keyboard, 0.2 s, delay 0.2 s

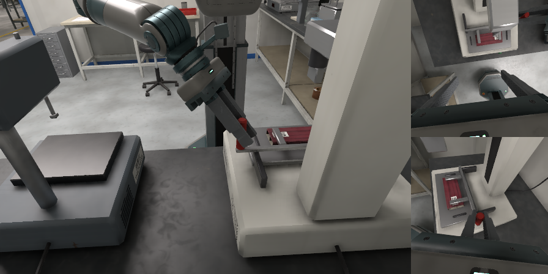R 76 298 413, 59 77 -25, -39 0 -92, 20. L 286 109 617, 0 100 0, -100 0 -4, 128. Camera 474, -2 58 81, 100 4 0

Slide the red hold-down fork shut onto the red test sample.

R> x20
